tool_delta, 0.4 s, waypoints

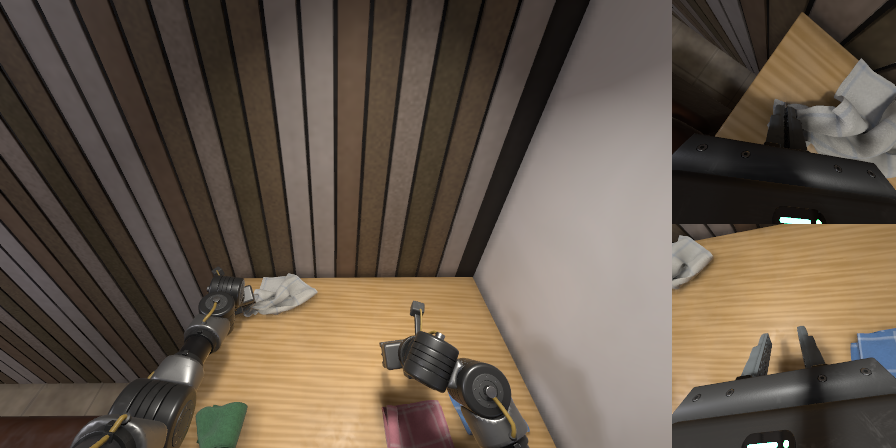R 143 649 365, -6 82 57, 99 -1 13, 37. L -305 771 565, -16 89 42, 92 -3 40, 3. Base. Head 0 38. Camera 1609, 0 62 79, 100 0 0

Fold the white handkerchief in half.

R500500501 L510502467494506505502 B500500500
